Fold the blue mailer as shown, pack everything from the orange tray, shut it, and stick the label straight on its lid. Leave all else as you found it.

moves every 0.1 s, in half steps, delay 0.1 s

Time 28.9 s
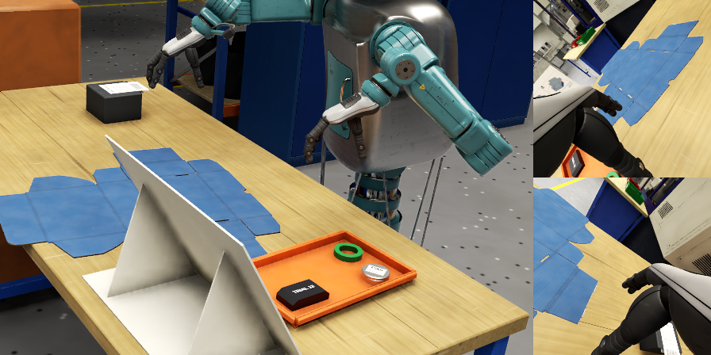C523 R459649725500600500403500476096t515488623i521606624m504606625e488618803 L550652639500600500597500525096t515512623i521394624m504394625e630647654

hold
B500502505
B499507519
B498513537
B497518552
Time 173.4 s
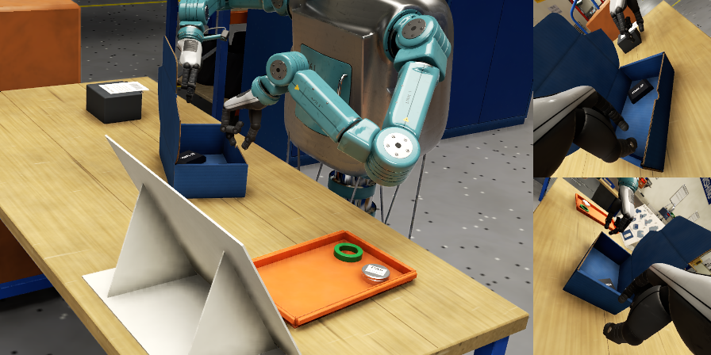C523 R467659734500599487498487401024t515519624i515574625m506544574e480613835 L505661661499600500588501452004t516467623i516440624m506456573e582641614

L597504396t500493498i501506498m500500497
L595506397t499503501i499496501m500500501
L594510399499498499500
L590516400
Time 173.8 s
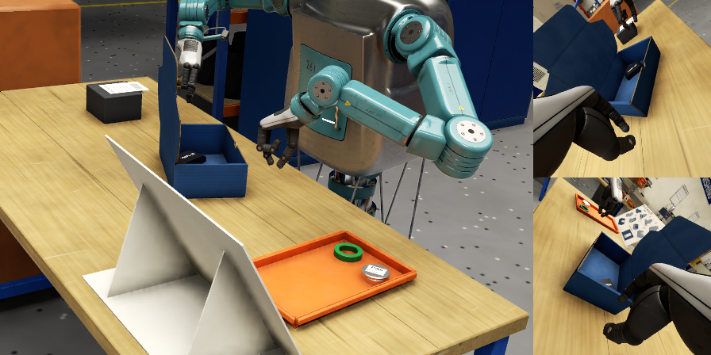C523 R467659734500599487498487401024t515519624i515574625m506544574e480613835 L523662642500600500588501452004t515467623i516440624m506457573e606632609

L590520403500498500500
L588522404501498499500
L588522404500496497500
L588520401499496499500e528378520
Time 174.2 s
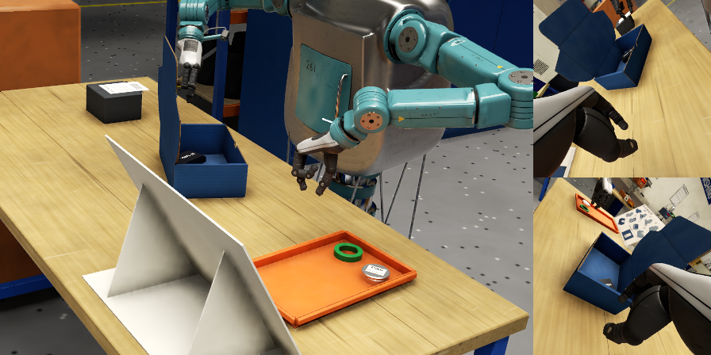C523 R467659734500599487498487401024t515519624i515574625m506544574e480613835 L543667620500600501589500454010t515471624i515436625m506456574e631597611

L590520400
L585518404499498501500
L571516424500498500500
L551512446
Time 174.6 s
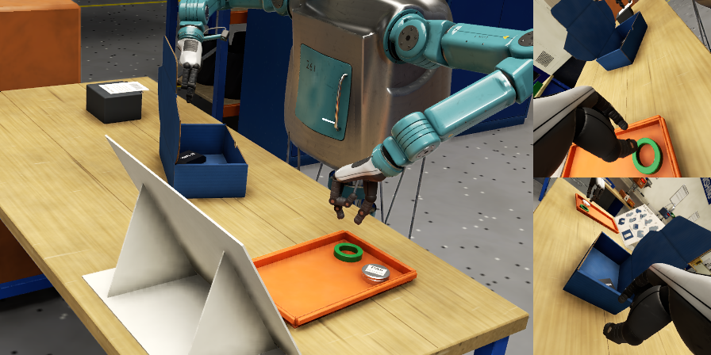C523 R467659734500599487498487401024t515519624i515574625m506544574e480613835 L559670602500600500590500456010t515471624i515436625m506456574e634587614

L526506472
L510502490
hold
hold
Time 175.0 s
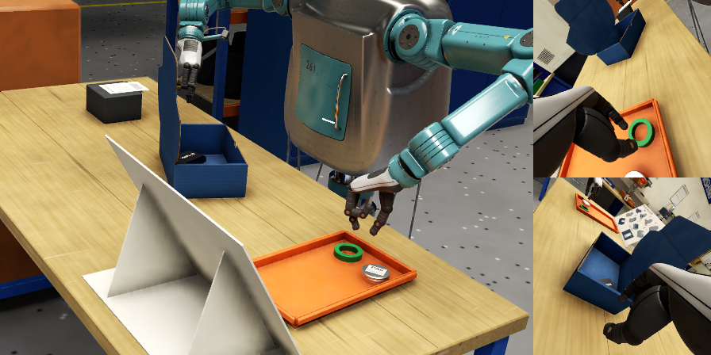C523 R467659734500599487498487401024t515519624i515574625m506544574e480613835 L564671597500600500590500456010t515471624i515436625m506456574e636586615

L499500501
L499508501
L497522503
L499538504
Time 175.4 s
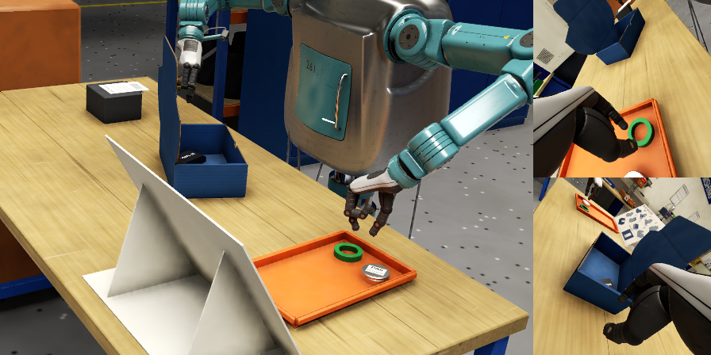C523 R467659734500599487498487401024t515519624i515574625m506544574e480613834 L564672597500600500590500456010t515471624i515436625m506456574e636587615

L497550506
L497552506
L499544504
L500532500
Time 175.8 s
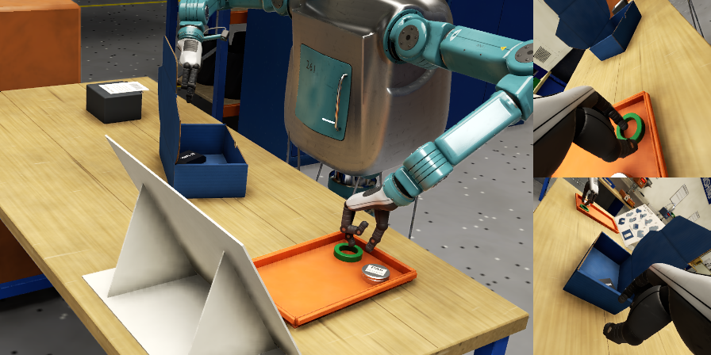C523 R467659734500599487498487401024t515519624i515574625m506544574e480613835 L563682598500600500590500456010t515471624i515436625m506456574e634592613

L500522500
L500514500
hold
hold
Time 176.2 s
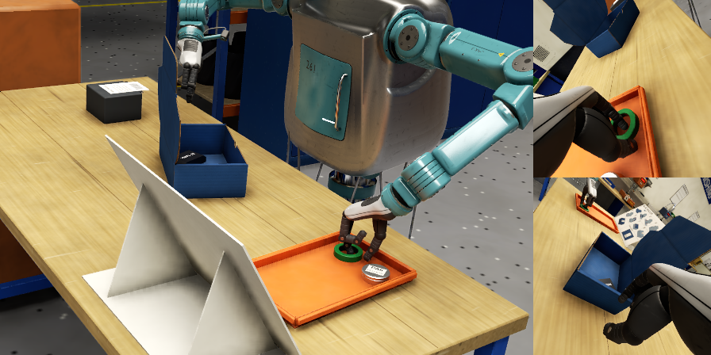C523 R467659734500599487498487401024t515519624i515574625m506544574e480613835 L563686598500600500590500456010t515471624i515436625m506456574e633596612

Lt500497500i500503500
Lt500495500i500505500
Lt500495500
Lt500495500i501506500
Lt500496500i501506500
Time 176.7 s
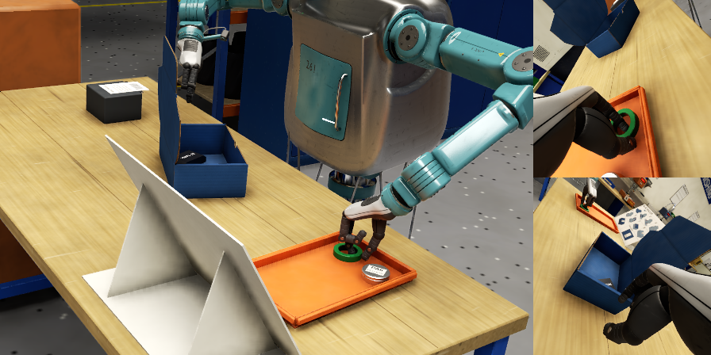C523 R467659734500599487498487401024t515519624i515574625m506544574e480613835 L563686598500600500590500456003t515466624i515439626m506456574e633596612

Lt500496500i501506500
Lt500499500
Lt501495498i501507497m500500499
Lt501490496i502511495m500500497
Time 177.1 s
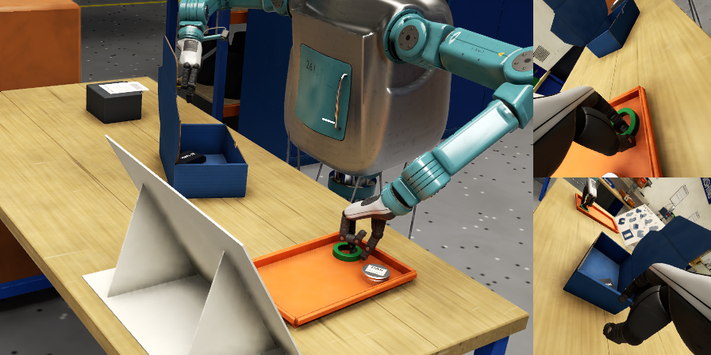C523 R467659734500599487498487401024t515519624i515574625m506544574e480613834 L563686598500600500590500456000t515464625i516444626m506456574e633596612

Lt502486495i502513495
Li502512496m500500497
Lm500500497
Lm500500497
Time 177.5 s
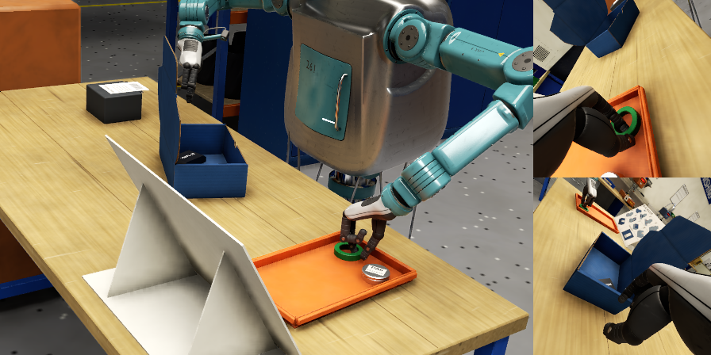C523 R467659734500599487498487401024t515519624i515574625m506544574e480613834 L563686598500600500590500456000t515463624i516445625m507456571e633596612

Lm500500497
hold
Lm500500497
hold
Lm500500497
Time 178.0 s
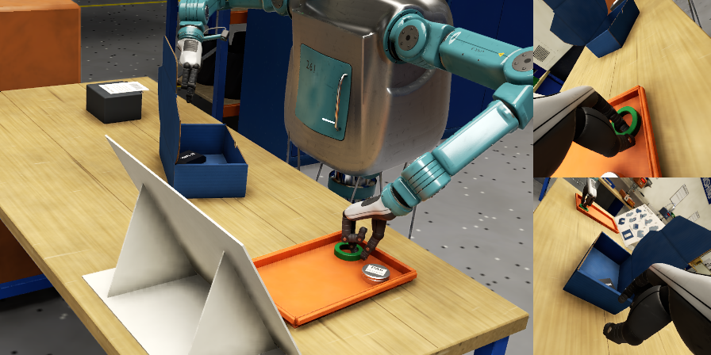C523 R467659734500599487498487401024t515519624i515574625m506544574e480613834 L563686598500600500590500456000t515463624i516445625m507456566e633596612

hold
hold
L500490500m500499498
L500478500
L499462501
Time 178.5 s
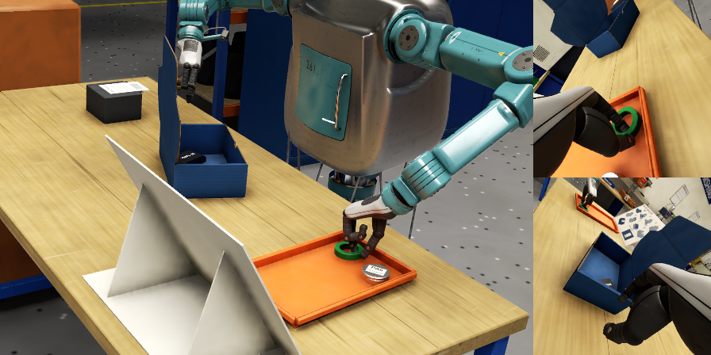C523 R467659734500599487498487401024t515519624i515574625m506544574e480613835 L563685598500600500590500456000t515463624i516445626m507455563e633596612

L493454510
L468454536500506500500
L442460564500512500500
L426464585500514500500
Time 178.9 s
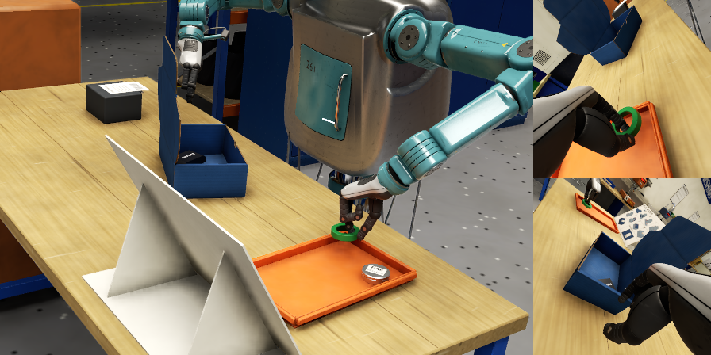C523 R467659734500599487498487401024t515519624i515574625m506544574e480613834 L559676603500600500589500454000t515463624i516444626m507455562e634591613

L422466592501516501500
L420468593501516501500
L419468592501516501500
L419466592500516500500
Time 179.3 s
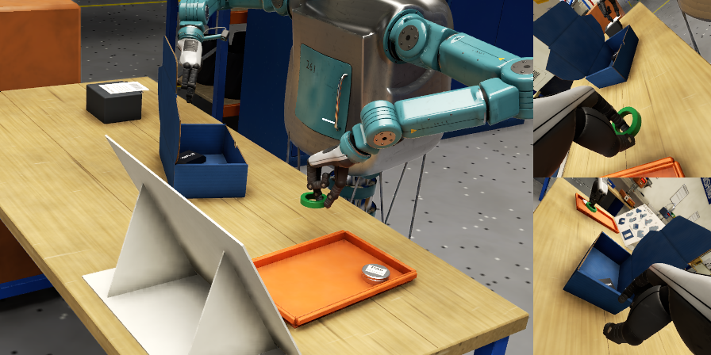C523 R467659734500599487498487401024t515519624i515574625m506544574e480613835 L543669622500600500583500444000t515463624i516444626m507455562e631600611

L419466592500516500500
L418468593501514501500
L418470593501514501500
L419476595500512500500
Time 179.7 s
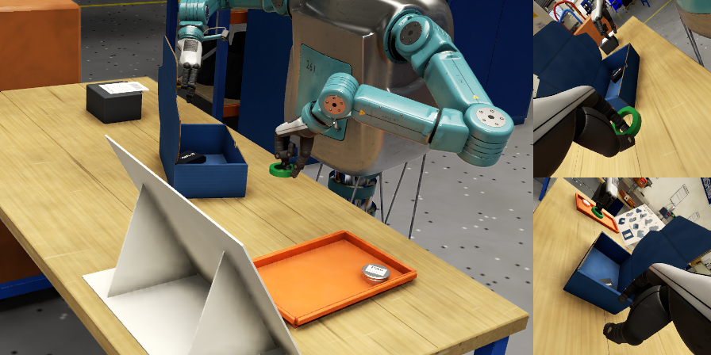C523 R467659734500599487498487401024t515519624i515574625m506544574e480613834 L526662641500600500576500435000t515463624i516444626m507455562e614624608

L418484596500510500500
L419492597501508501500
L419498597501506501500
L416500597501504501500
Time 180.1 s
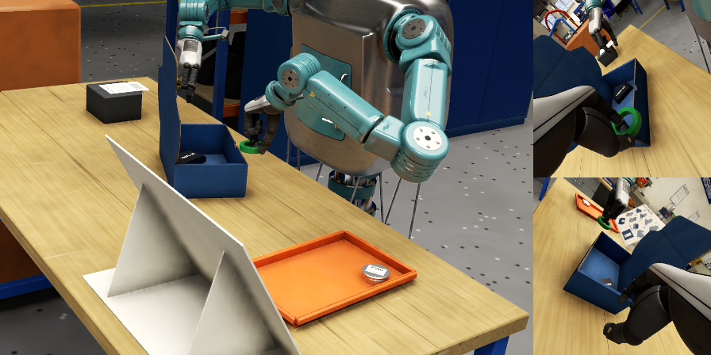C523 R467659734500599487498487401024t515519624i515574625m506544574e480613835 L509659661500600500571500430000t515463624i516444626m507455562e586637611

L418502596501504501500t504488496
L429512585499504501500
L445528567
L468554539501502501500
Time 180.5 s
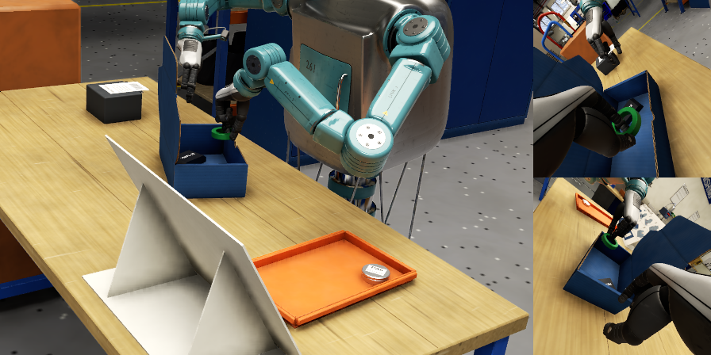C523 R467659734500599487498487401024t515519624i515574625m506544574e480613835 L493661680500600499569499428000t516463624i516444626m507455562e563641621

L488578514
L499588501
L501584499
L500566500
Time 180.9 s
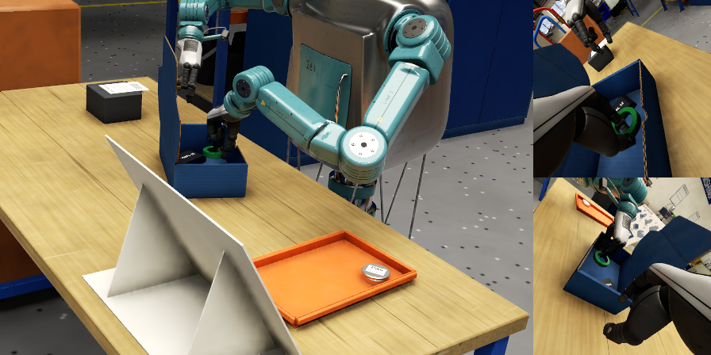C523 R467659734500599487498487401024t515519624i515574625m506544574e480613834 L490679683500600500569500427000t516463624i516444626m507455562e564648627

L500544500
L500528500
L500518500
hold
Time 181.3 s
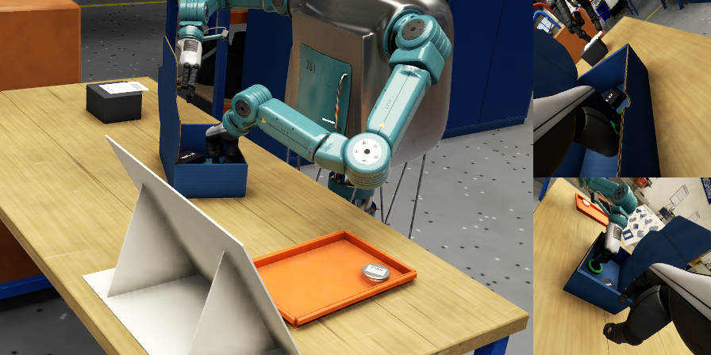C523 R467659734500599487498487401024t515519624i515574625m506544574e480613835 L490685683500600500569500427000t516463624i516444626m507455562e566650628

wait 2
Lt501494498i501506498
Lt500501500i500501500
Li500499500
Lt500501500i500498500
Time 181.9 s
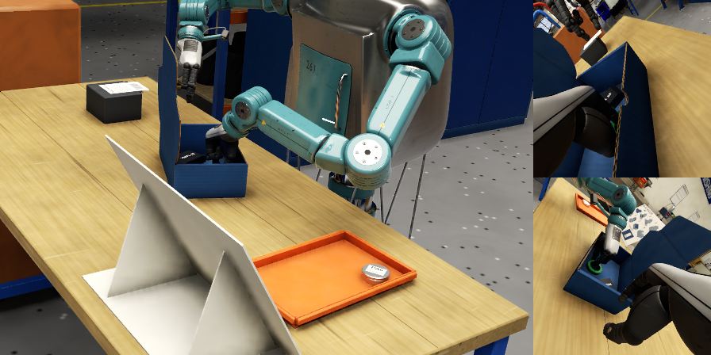C523 R467659734500599487498487401024t515519624i515574625m506544574e480613835 L490686683500600500569500427000t516464624i516444626m507455562e566651628

Lt501501500i500498500
Lt500502500i499497500
Lt500504500i499495500m500501504
hold
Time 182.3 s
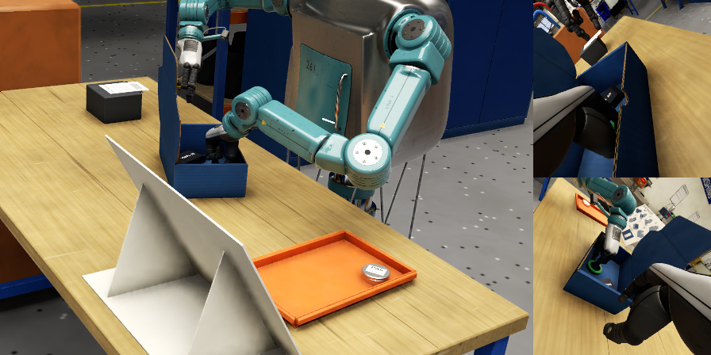C523 R467659734500599487498487401024t515519624i515574625m506544574e480613834 L490686683500600500569500427003t516466624i516441626m507455562e566651628

Lm500501508
Lm500500505
hold
Lm500500502
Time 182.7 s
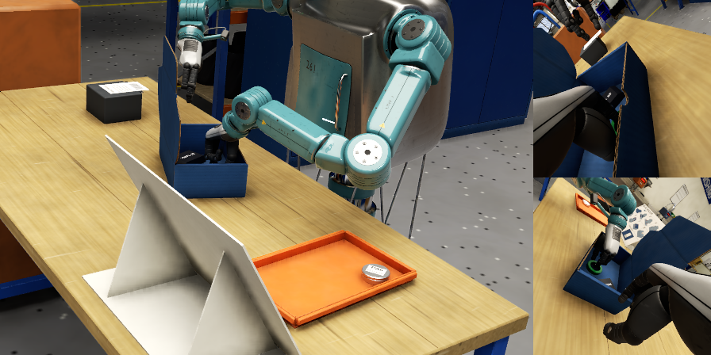C523 R467659734500599487498487401024t515519624i515574625m506544574e480613834 L490686683500600500569500427008t516469624i515437626m507457570e566651628

hold
Lm499500502
Lm499500502
Lm500500502
Lm500500502
L500498500t500502500i500498499
L500484500t500508500i500492499
L500462500t500513500i500487500
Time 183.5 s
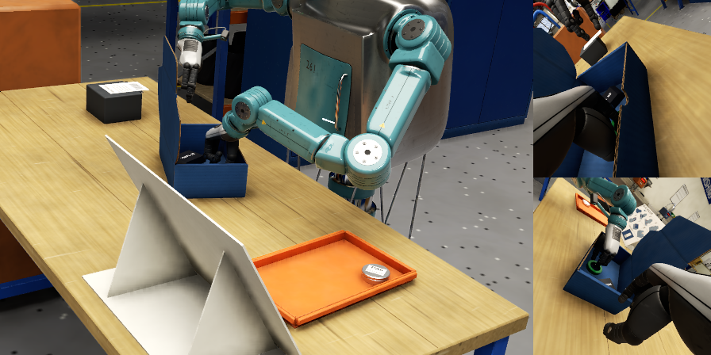C523 R467659734500599487498487401024t515519624i515574625m506544574e480613835 L490686683500600500569500427009t516471624i516436625m506457574e566650628

L500438500t499517500i499483500
L501418499t499516500i499485500
L503412497i500490500
L509418489499498499500t500505500
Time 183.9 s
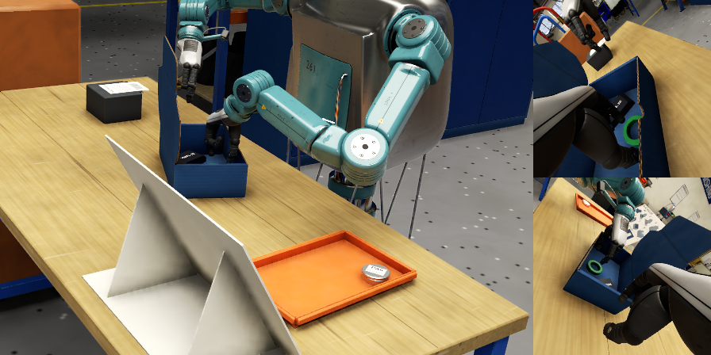C523 R467659734500599487498487401024t515519624i515574625m506544574e480613835 L490674683500600500569501428035t515487624i515419625m506457574e563647626

L530442460499492499500
L555468427500488500500
L573490402500484500500
L581498394501482499500
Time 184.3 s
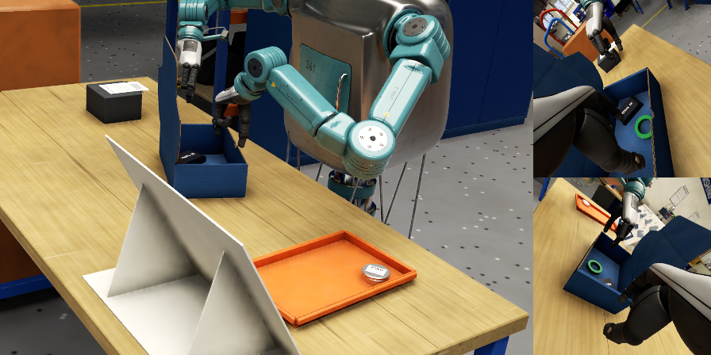C523 R467659734500599487498487401024t515519624i515574625m506544574e480613835 L496661675500600500572500431042t515492624i515414625m506457574e567641620

L584500391501480499500
L584502391500480500500
L583502390499482499500
L583502390499482499500
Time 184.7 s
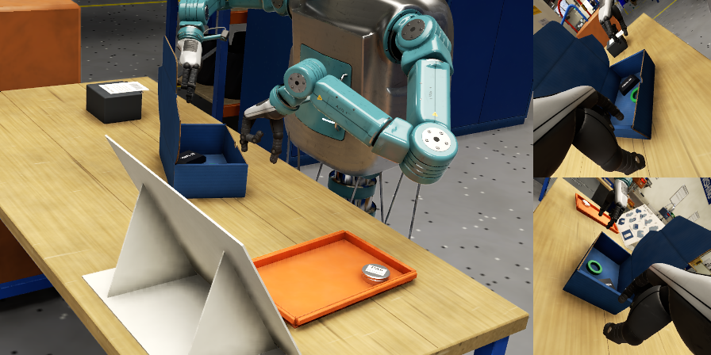C523 R467659734500599487498487401024t515519624i515574625m506544574e480613835 L514661653499600500581501442042t515492624i515414625m506457574e595635610

L583502390499482499500
L584504391499482499500
L583508393501482499500
L580514395501482499500
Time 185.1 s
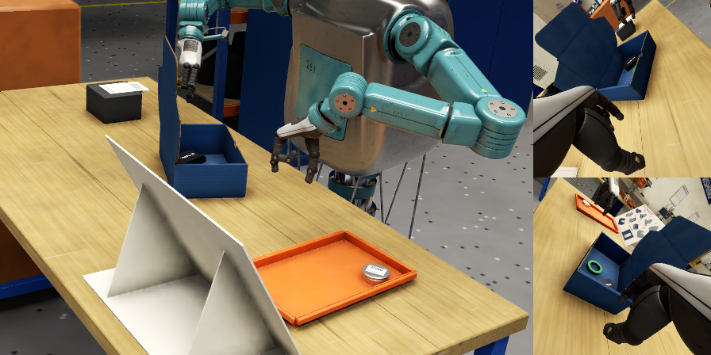C523 R467659734500599487498487401024t515519624i515574625m506544574e480613835 L531662630500600500588500452042t515492624i515414625m506457574e622617608

L578520397499482499500e549370522
L578522397499482499500
L578520397500482500500
L577522398500482500500
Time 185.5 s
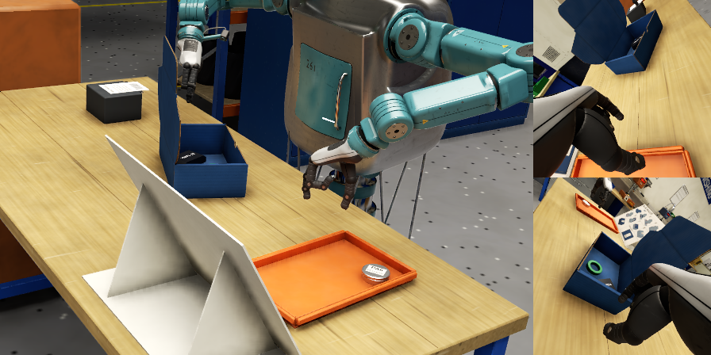C523 R467659734500599487498487401024t515519624i515574625m506544574e480613835 L547665609500600500593500464042t515492624i515414625m506457574e633591612

L577522398499482499500
L574522404499484499500
L561518422500486500500
L543512444500490500500
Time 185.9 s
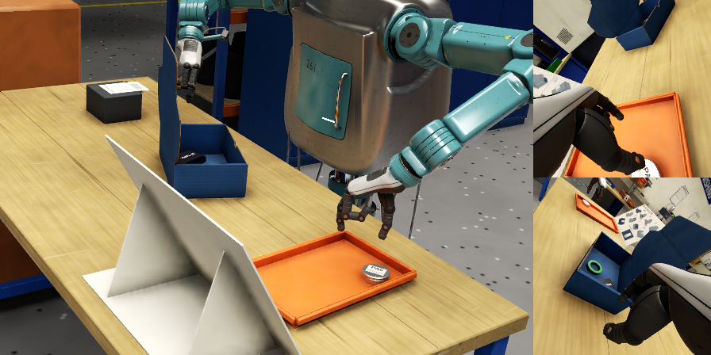C523 R467659734500599487498487401024t515519624i515574625m506544574e480613834 L563670587500600500597500477042t515492624i515414625m506457574e636587615

L523506472
L509502492499498499500
hold
hold
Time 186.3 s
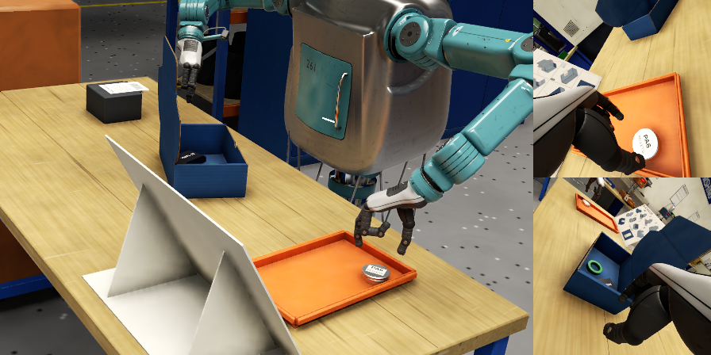C523 R467659734500599487498487401024t515519624i515574625m506544574e480613834 L569671580500600500598500481042t515492624i515414625m506457574e636588615

hold
L499514501
L497530503
L497546503
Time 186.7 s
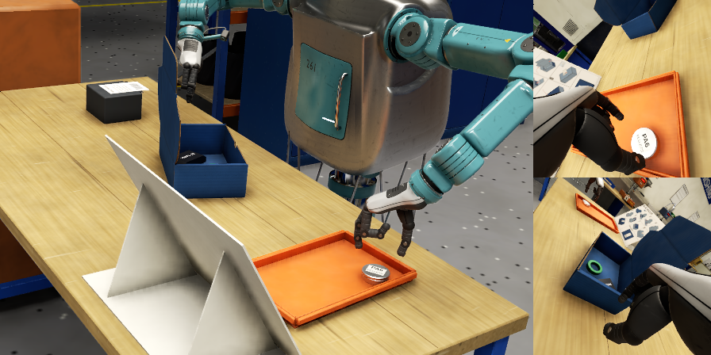C523 R467659734500599487498487401024t515519624i515574625m506544574e480613834 L569673580500600500598500481042t515492624i515414625m506457574e636588615

L499550501
L500546503
L500538503
L500526500
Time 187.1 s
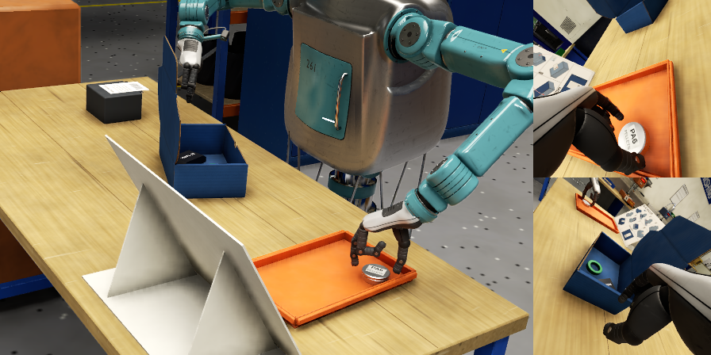C523 R467659734500599487498487401024t515519624i515574625m506544574e480613834 L569683581500600500598500481042t515492624i515414625m506457574e635594613

L500518500
hold
hold
L500500500
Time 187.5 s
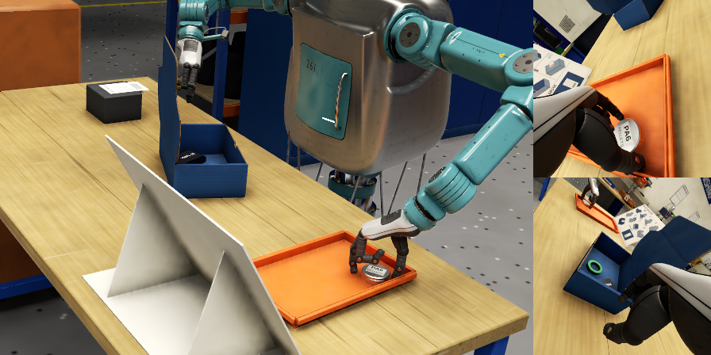C523 R467659734500599487498487401024t515519624i515574625m506544574e480613834 L569686581500600500598500481042t515492624i515414625m506457574e634597612

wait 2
Lt501494500i500505500
Lt501488500i500511500
Lt500488500i500512500
Lt500499500i500501500
Lt500496499i500505499m500500498
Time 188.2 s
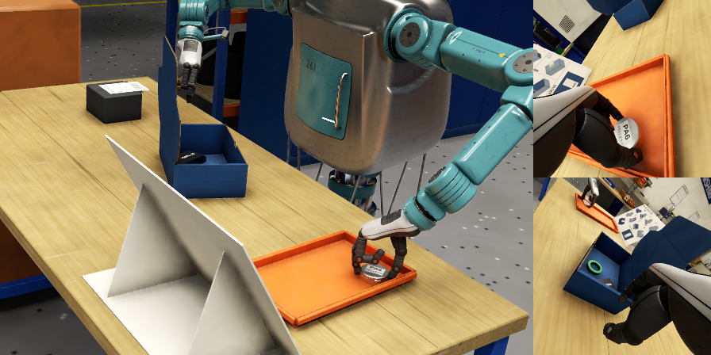C523 R467659734500599487498487401024t515519624i515574625m506544574e480613834 L569686581500600500598500481030t515484625i515422626m506457574e634597612

Lt501490499i501510499m500500497
Lt501488498i501512498m500500497
Lt501486498i501514498m500500497
Lt501486498m500500497
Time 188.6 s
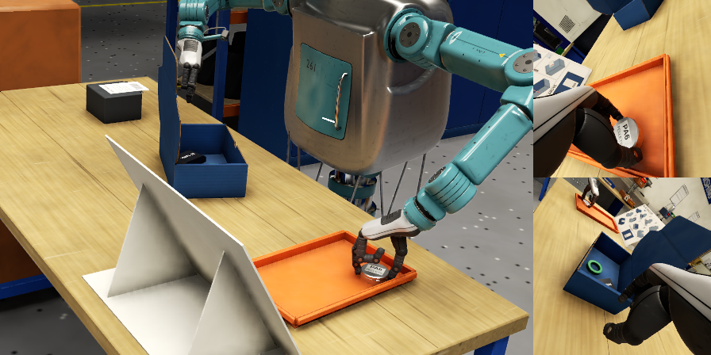C523 R467659734500599487498487401024t515519624i515574625m506544574e480613834 L569686581500600500598500481029t515484624i515423625m506456571e634597612

Lm500500497
Lm500500497
hold
Lm500500497
hold
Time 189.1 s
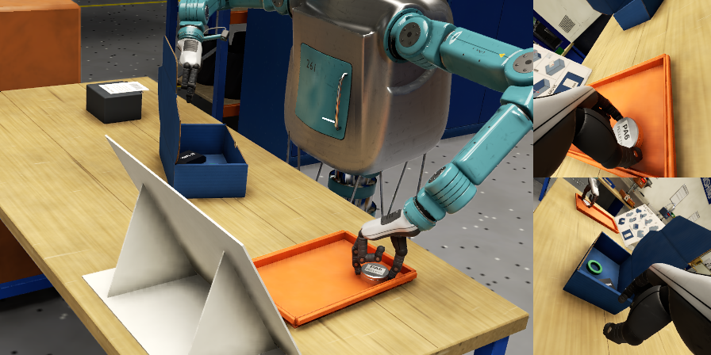C523 R467659734500599487498487401024t515519624i515574625m506544574e480613834 L569686581500600500598500481029t515483624i515423625m506456567e634597612

Lm500500497
hold
hold
L500490500t500486498m500499499
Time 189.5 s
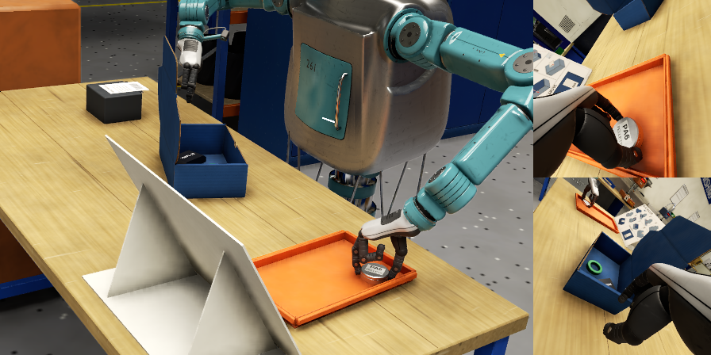C523 R467659734500599487498487401024t515519624i515574625m506544574e480613834 L569686581500600500598500481029t515483624i515423625m506456564e634597612

L500478500
L499462501
L491452508500502500500
L465456533500506500500
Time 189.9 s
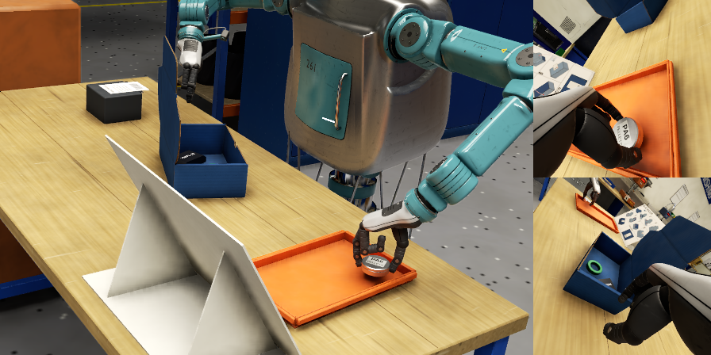C523 R467659734500599487498487401024t515519624i515574625m506544574e480613834 L569680581500600500598500481029t515483624i515423625m506455563e635594613

L437466561500510500500
L416472580500512500500
L411474586501514501500
L411474589501514501500
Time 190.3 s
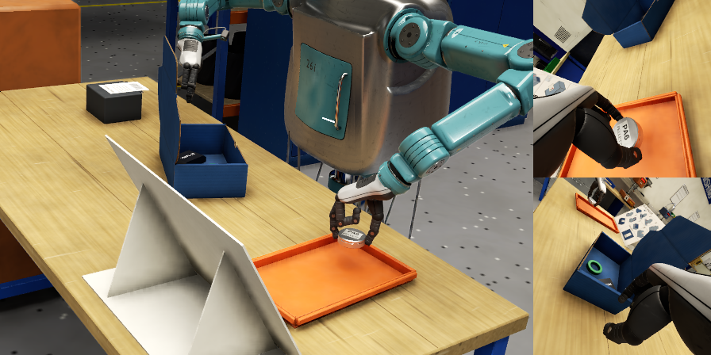C523 R467659734500599487498487401024t515519624i515574625m506544574e480613834 L555673594500600500597500474029t515483624i515423625m506455563e634592613

L411474589501514501500
L409474587500514500500
L409474587500514500500
L409474585501512501500
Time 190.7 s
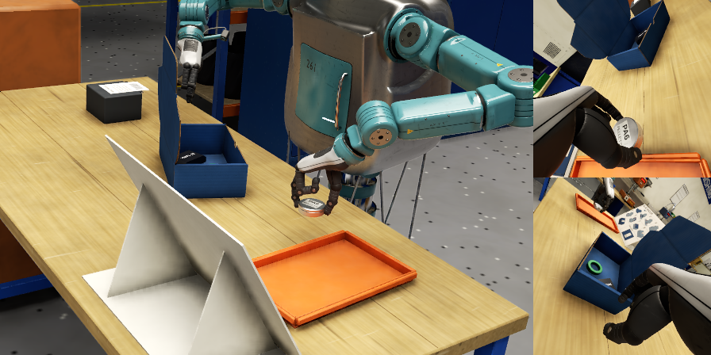C523 R467659734500599487498487401024t515519624i515574625m506544574e480613834 L537668612500600500593500464029t515483624i515423625m506455563e629604610

L409474585501512501500
L409474587500514500500
L411476589500514500500
L411480589499512501500
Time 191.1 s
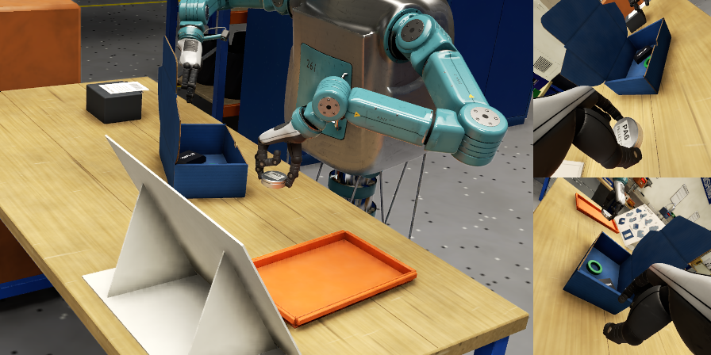C523 R467659734500599487498487401024t515519624i515574625m506544574e480613834 L518663630500600500589500455029t515483624i515423625m506455563e611624607

L409484587500510503500
L408488589501508501500
L409494590
L409498590500504500500
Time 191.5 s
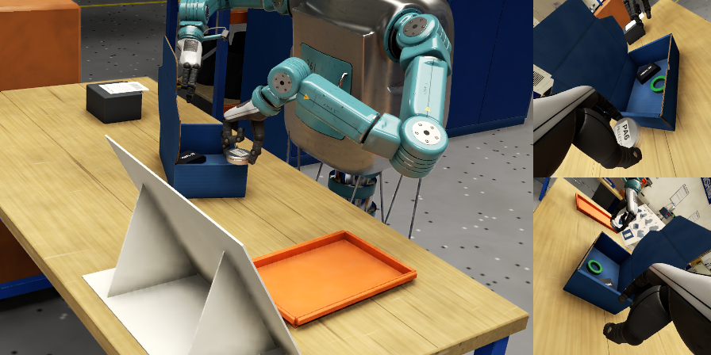C523 R467659734500599487498487401024t515519624i515574625m506544574e480613834 L496660651500600500586500449029t515483624i515423625m506455563e579635612

L411502589
L421510579
L435524565
L460552539
